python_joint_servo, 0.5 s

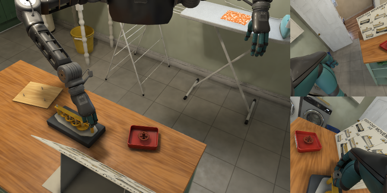R joints 92 48 -116 95 -105 29 -157, 600 -182 108, 1 2 -100, 82 57 1, 18, tips 15 31 124, 23 63 125, 6 63 125, -11 43 56. L joints 55 121 -44 127 103 -56 17, 381 467 377, 0 0 -100, -100 0 0, 96, tips 15 12 123, 21 -106 124, 4 -106 125, -13 -107 122. Torso joints 495. Base. Camera 1291 45 906, -73 0 -68, -3 100 3
right.servo_j([1.614, 0.832, -2.023, 1.654, -1.827, 0.513, -2.746])
right.gripper.move(0.018)
right.move_thumb(0.015, 0.031, 0.124)
right.move_index(0.023, 0.063, 0.125)
right.move_middle(0.006, 0.063, 0.125)
right.move_ring(-0.011, 0.043, 0.056)
left.servo_j([0.966, 2.117, -0.766, 2.225, 1.799, -0.969, 0.288])
left.gripper.move(0.096)
left.move_thumb(0.015, 0.012, 0.123)
left.move_index(0.021, -0.106, 0.124)
left.move_middle(0.004, -0.106, 0.125)
left.move_ring(-0.013, -0.107, 0.122)
torso.move(0.495)
base.move(0.000, 0.000, 0.000)

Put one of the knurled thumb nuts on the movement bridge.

right.servo_j([1.561, 0.833, -1.958, 1.690, -2.059, 0.620, -2.434])
right.gripper.move(0.003)
right.move_thumb(0.017, 0.048, 0.119)
right.move_index(0.022, 0.054, 0.122)
right.move_middle(0.006, 0.055, 0.122)
right.move_ring(-0.010, 0.042, 0.056)
left.servo_j([0.967, 2.119, -0.767, 2.225, 1.801, -0.969, 0.286])
